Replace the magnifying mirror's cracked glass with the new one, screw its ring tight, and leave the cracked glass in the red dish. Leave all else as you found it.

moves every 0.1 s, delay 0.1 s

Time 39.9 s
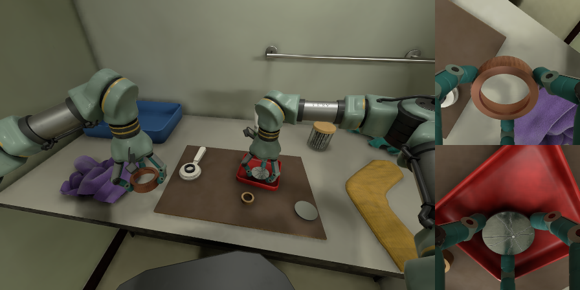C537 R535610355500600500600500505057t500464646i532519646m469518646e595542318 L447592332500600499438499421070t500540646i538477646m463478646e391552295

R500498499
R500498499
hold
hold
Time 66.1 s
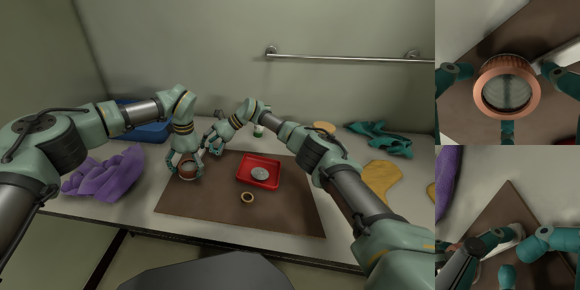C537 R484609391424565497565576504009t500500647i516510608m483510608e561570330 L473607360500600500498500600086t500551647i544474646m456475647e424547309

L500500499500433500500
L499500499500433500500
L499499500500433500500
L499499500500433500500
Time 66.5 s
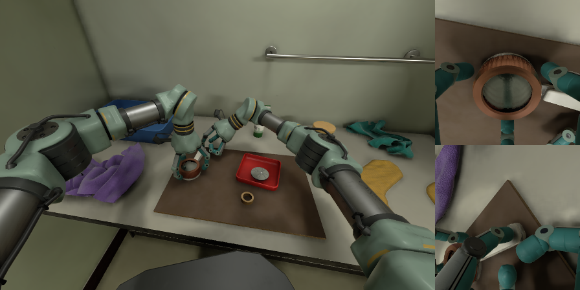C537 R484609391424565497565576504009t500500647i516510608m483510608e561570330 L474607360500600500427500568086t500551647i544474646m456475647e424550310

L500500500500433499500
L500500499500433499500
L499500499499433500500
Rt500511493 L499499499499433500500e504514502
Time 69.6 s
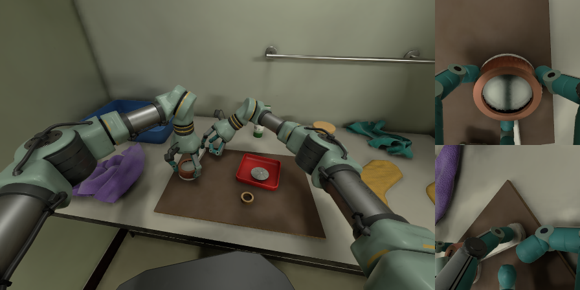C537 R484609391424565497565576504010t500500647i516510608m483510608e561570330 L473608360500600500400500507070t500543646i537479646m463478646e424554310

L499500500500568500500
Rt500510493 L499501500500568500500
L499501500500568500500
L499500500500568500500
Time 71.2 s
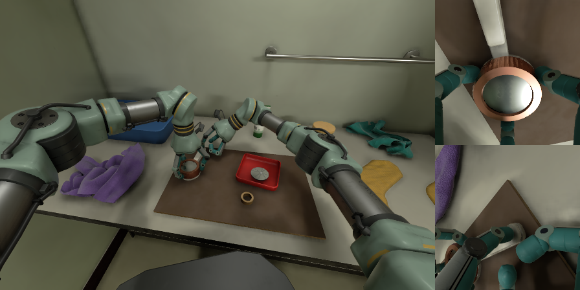C537 R484609391424565497565576504010t500500647i516510608m483510608e561570330 L473608360500600500596500471070t500543646i537479646m462478646e426542309

Rt500511493 L499500500500541499500
L499500500500532500500
L499500500500528500500
L499500500500527500500
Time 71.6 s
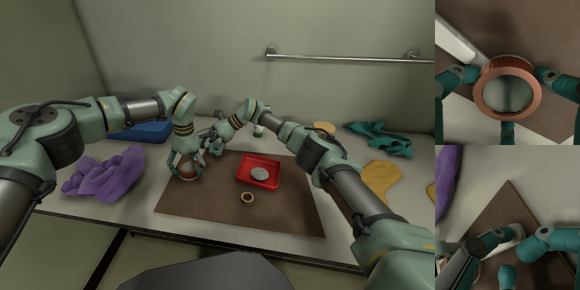C537 R484609391424565497565576504010t500500647i516510608m483510608e561570330 L473608360500600500576500435070t500543646i537479646m463478646e426541309

L499500500500527500500
Rt500510493 L499500500500527500500
L499500500500527500500
L499500500500527500500
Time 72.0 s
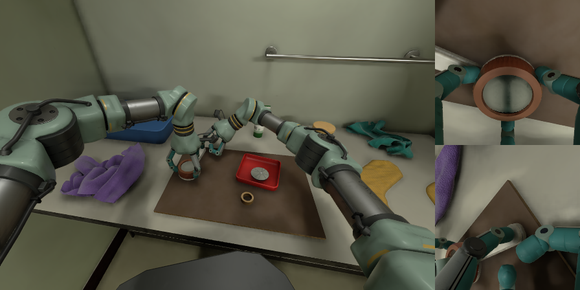C537 R484609391424565497565576504010t500500646i516510608m483510608e561570330 L473609360500600500549500413070t500543646i536478646m462479646e426540309

L499500500500527500500
Rt500511494 L499500500500527500500
L499500500500526500500
L499500500500519499500
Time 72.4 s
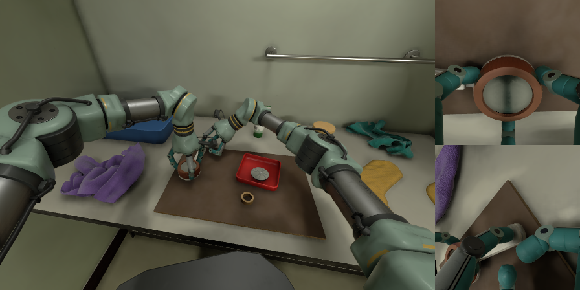C537 R484609391424565497565576504010t500500646i516510608m483510608e561570330 L473609361500600500520500402070t500543646i534476646m460481646e427539309

Rt500511494 Li461527478m547521477
L500500499i464530479m550518477
L499499499500500500500
Li466532479m551516477
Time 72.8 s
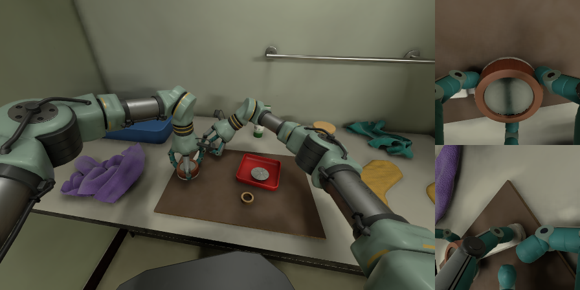C537 R484609391424565497565576504010t500500646i516510608m483510608e561570330 L473609361500600500512500401070t500542646i531474646m457483646e426539309

hold
hold
Li466532478m551516476
Lt500467488i465531479m550517477
Lt500483496i482515494m526508494
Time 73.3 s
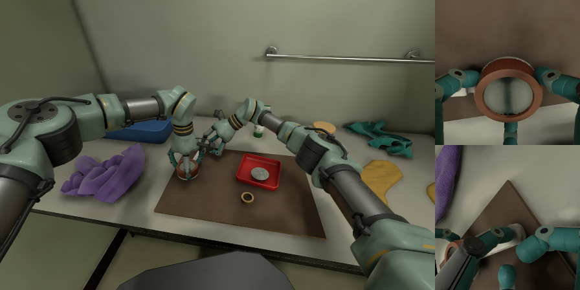C537 R484609391424565497565576504010t500500646i516510608m483510608e561570330 L473609361500600500514500401070t500543646i532475646m458481646e426539308

L501499499500501500500t500501500i499500500m500500501
Lt500502500i501499500m499499500
Rt500512494 L500500500500500500500t500503500i503499500m499499500
Lt500503500i504499500m499499500
Lt500508500i511497500m495495500
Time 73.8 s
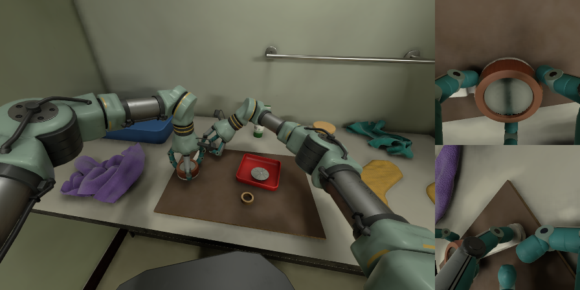C537 R484609391424565497565576504010t500500647i516510608m483510608e561570330 L473608361500600500514500401077t500545646i534473646m455480646e427539309

R500505498 L499492499500501499500t500514501i516495501m489489500
R501494498 L499481499500502499500i514497501m492490500
R507481498 L496466498i509499500m497495500
R517468499 L493455494500501500500
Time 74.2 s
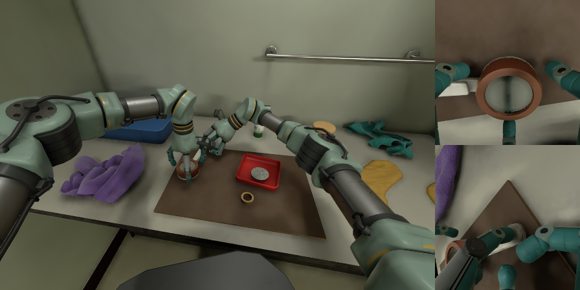C537 R484608390425566496566575504013t500505645i516510608m483510608e562568330 L473605360501600500513500401103t500559647i550469647m446470647e426536307

R528460499t500499500 L486450487
R535461498t500492504 L478453480m501500500
R536467499t500490505 L473461478
R532473500 L473469480
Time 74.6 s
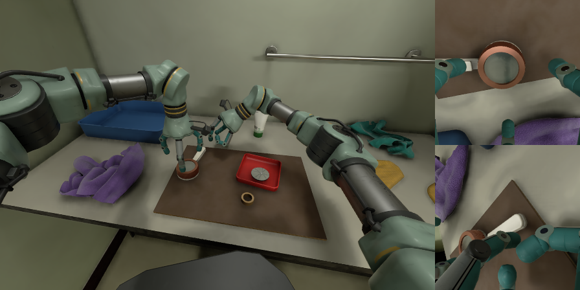C537 R496595391426567497567574504012t500504645i516510608m483510608e570561329 L466588355500600500512500401105t500560647i552470647m447470647e419525302

R522482499 L480479486
R512490499 L489488492
R504496498 L496495496
hold
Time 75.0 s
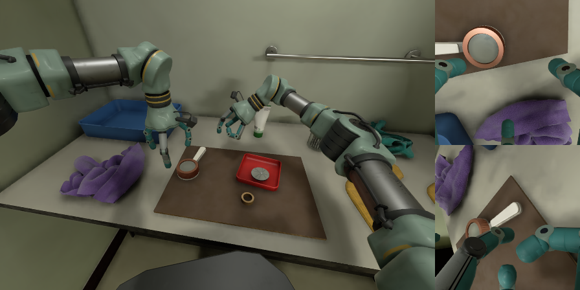C537 R502590391426567497567574503010t500501646i516510608m483510608e573558328 L462582352501600500512500401105t500560647i552470647m447470647e414521299

hold
hold
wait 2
R498499498 L500499497
hold
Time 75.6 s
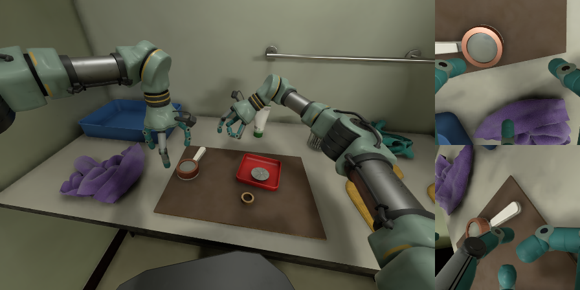C537 R502590391426567497567574504010t500501646i516510608m483510608e573558328 L462582352500600500512500401105t500560647i552470647m447470647e414521299

hold
hold
L499499499
hold
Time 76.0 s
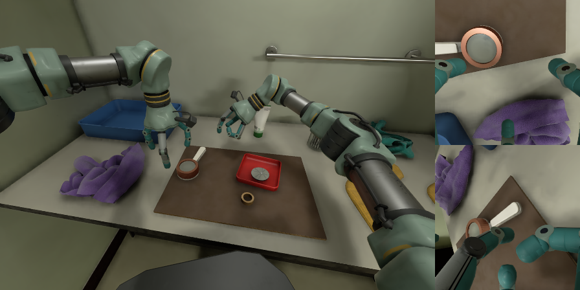C537 R501590391426567497567574504010t500501646i516510608m483510608e573558328 L462582351500600500512500401105t500560647i552470647m447470647e414521299

hold
hold
hold
hold
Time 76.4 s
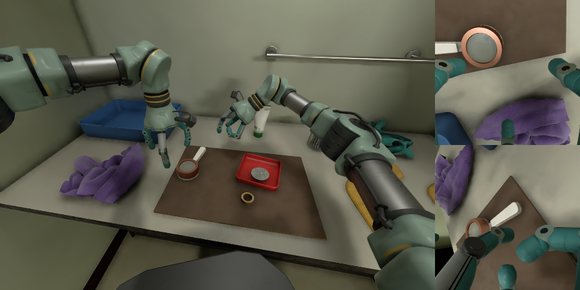C537 R501590391426567497567574504010t500501646i516510608m483510608e573558328 L462582352500600500512500401105t500560647i552470647m447470647e414521299

done
